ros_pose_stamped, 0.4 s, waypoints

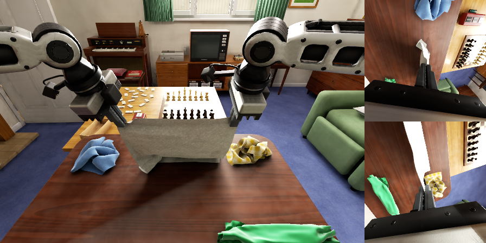R 490 -136 1042, 30 0 -95, 95 0 30, 2. L 489 163 1041, 29 -21 -93, 93 -17 33, 2. Base. Head 0 34. Camera 128 0 1288, 82 0 -57, 0 -100 0
right_pose: {position: {x: 0.4898, y: -0.1357, z: 1.0418}, orientation: {x: 0.698, y: 0.700, z: 0.109, w: 0.109}}
right_gripper: {position: 0.0018}
left_pose: {position: {x: 0.4889, y: 0.1632, z: 1.0409}, orientation: {x: 0.762, y: 0.621, z: 0.047, w: 0.179}}
left_gripper: {position: 0.0018}
base: {forward: 0.0000, left: 0.0000, turn_left: 0.000}
head: {pan: 0.000, tilt: 0.601}

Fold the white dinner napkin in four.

right_pose: {position: {x: 0.4366, y: -0.1365, z: 0.9988}, orientation: {x: 0.702, y: 0.703, z: 0.082, w: 0.081}}
right_gripper: {position: 0.0037}
left_pose: {position: {x: 0.4354, y: 0.1629, z: 0.9978}, orientation: {x: 0.763, y: 0.627, z: 0.018, w: 0.155}}
left_gripper: {position: 0.0033}
base: {forward: -0.0001, left: 0.0000, turn_left: 0.000}
